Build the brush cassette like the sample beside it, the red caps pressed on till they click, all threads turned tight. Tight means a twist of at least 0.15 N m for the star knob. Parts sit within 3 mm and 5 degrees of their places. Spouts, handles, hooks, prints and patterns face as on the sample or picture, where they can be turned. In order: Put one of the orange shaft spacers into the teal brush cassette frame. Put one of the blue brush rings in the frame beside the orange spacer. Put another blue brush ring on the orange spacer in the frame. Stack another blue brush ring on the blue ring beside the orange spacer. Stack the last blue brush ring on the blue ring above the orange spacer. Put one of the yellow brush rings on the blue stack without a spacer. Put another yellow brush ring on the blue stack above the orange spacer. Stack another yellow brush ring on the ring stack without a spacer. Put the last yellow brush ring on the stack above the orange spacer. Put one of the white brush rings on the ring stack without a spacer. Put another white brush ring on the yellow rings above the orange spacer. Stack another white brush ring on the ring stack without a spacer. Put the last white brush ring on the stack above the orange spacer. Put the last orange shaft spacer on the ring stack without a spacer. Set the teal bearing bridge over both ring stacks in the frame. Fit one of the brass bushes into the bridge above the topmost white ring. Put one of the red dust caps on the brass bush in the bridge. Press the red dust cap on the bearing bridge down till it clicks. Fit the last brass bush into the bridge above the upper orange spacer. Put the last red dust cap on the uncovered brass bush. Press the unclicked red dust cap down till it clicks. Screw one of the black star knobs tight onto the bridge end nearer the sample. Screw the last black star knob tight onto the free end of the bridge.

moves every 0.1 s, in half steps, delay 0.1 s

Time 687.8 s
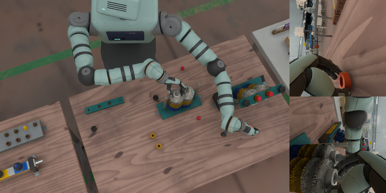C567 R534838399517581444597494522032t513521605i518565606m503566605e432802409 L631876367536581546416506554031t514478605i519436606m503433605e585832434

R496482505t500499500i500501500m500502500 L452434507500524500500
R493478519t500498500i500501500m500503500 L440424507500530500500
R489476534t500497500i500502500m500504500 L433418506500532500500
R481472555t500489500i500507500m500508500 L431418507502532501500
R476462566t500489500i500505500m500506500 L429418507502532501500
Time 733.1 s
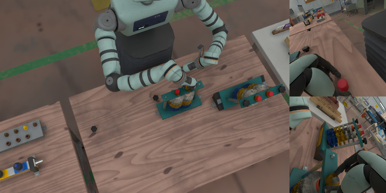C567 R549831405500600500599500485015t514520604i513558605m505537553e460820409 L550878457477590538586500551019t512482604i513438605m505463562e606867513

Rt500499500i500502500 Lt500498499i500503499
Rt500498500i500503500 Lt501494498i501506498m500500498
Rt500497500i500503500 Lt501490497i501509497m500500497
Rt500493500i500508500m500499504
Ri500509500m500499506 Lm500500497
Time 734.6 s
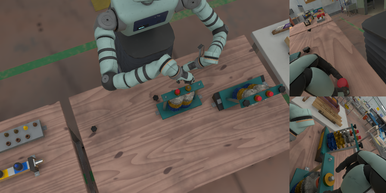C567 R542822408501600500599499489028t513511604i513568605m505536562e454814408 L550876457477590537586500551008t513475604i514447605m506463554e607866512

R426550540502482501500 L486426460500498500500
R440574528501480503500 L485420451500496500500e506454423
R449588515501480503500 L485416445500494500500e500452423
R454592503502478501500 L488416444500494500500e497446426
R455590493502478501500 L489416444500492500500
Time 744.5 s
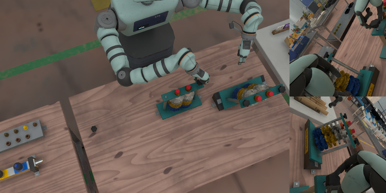C567 R563826410500600500592500460014t512521604i513557605m505537553e474812412 L609813434500600500507500600021t513484604i513437605m506464562e631814511

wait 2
R496498500
L496498500
R496498500
L496496500
hold
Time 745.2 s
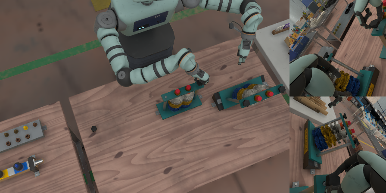C567 R563826410500600500592500460014t512521604i513557605m505537553e474812412 L609813434500600500507500600021t513484604i513437605m506464562e631814511

hold
R497502503500502500500
R499508504
R499510504
R497508503
hold
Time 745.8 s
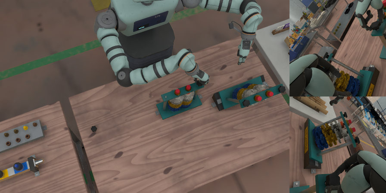C567 R563828410500600500591500459014t513521604i513557605m505537553e474813412 L609813434500600500507500600021t513484604i513437605m506464562e631814511

hold
R506498500t502508498i501492498
R515498499t500503500i500497500
R522498504t500501500i500502500
R529498507t501503500i500505501
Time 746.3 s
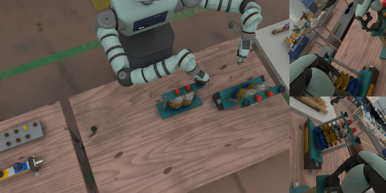C567 R564828410500600500591500459017t512516605i513554605m505537553e475813413 L608813434500600500507500600021t513484604i513437605m506464562e631814511

R534500500t501504499i500505500
R536500490t499505499i500504500
R526500478t496502499i500506500m500500501
R514498469t495493499i500511500m500499505
R499496470t495487499i500512500m500499506
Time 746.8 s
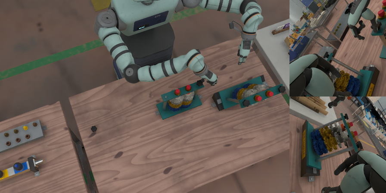C567 R573828409499600500591501459021t516516605i513561605m505537553e483812416 L609814434500600500507500600021t513484604i513437605m506464562e631814511

R487496473t495486499m500499506
R474496484t495485499i500505500m500500505
R465498497t496485499
R466498515t500486499
R476496527
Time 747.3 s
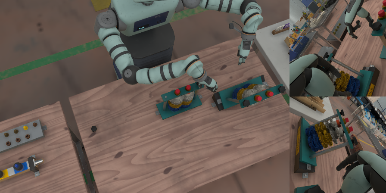C567 R570829402500600500591500459038t508504604i513573605m505536562e480813414 L609813433500600500507500600021t513484604i513437605m506464562e631814511

R492498531t503496500
R505498530t503504501
R515498521t503508501
R523498513t502508501
R526498499t502509501
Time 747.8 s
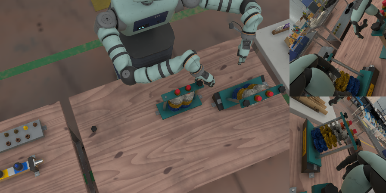C567 R569829409500600500591500459045t511497603i513574605m505536562e479813414 L609813434500600500507500600021t513484604i513437605m506464562e631814511

R525498486t500510501
R513498473t498510501
R498498467
R484498470t495503500
R472498478t494499499
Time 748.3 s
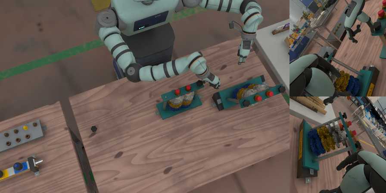C567 R575829406500600500591500459032t517511605i513574605m505536562e484812417 L609813434500600500507500600021t513484604i513437605m506464562e631814511

R464498493t494495499
R465498508t496492500
R474496522t499489500
R486496531t501490500
R500496532t505493500
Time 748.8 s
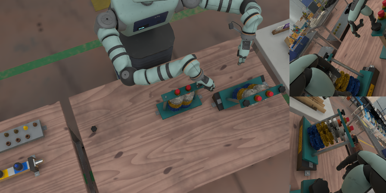C567 R568829404500600500591500459034t507509604i513574605m505536562e478813414 L608813433500600500507500600021t513484604i513437605m506464562e631814511

R514496529
R525498518t507500501
R529498503t506503501
R527498487t503506501
R516498476t500508500
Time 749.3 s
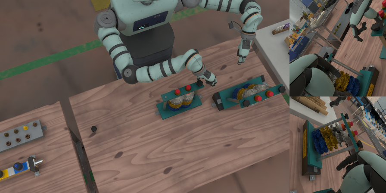C567 R572829410500600500591500459045t515498604i513574605m505536562e482812415 L609813434500600500507500600021t513484604i513437605m506464562e631814511

R501498470t497508500
R486498469t495505500
R473498476t492501500
R465500486t490496500
R464500503t491490500
